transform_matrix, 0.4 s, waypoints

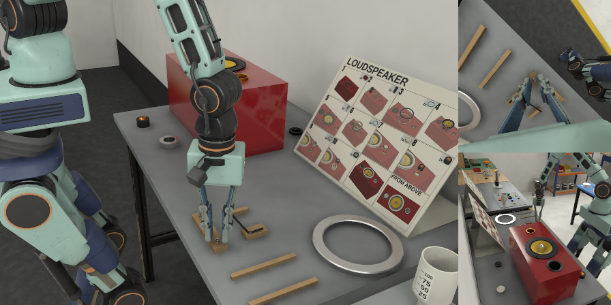R 269 -397 42, -1 0 -100, -85 53 1, 19. Base. Camera 16 -979 549, 38 80 -47, 90 -43 0
matrix: -0.525 -0.851 -0.005 0.269 -0.851 0.525 0.004 -0.397 0.000 0.006 -1.000 0.042; gripper: 0.019
base: 0.000 0.000 0.000

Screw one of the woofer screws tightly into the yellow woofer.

matrix: -0.525 -0.851 -0.004 0.269 -0.851 0.525 0.004 -0.397 -0.001 0.005 -1.000 0.035
